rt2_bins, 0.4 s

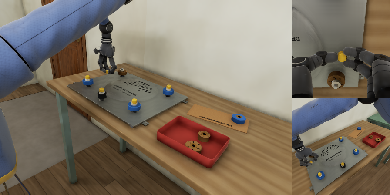R 745 253 40, 1 0 -100, -1 100 0, 10, tips 0 -18 157, 15 14 160, -15 15 161. Base. Camera 140 -768 466, 60 66 -45, 76 -65 6

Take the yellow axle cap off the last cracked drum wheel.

0 127 128 102 128 128 128 255 128 128 128 128 129 128 128 129 128 128 128 128
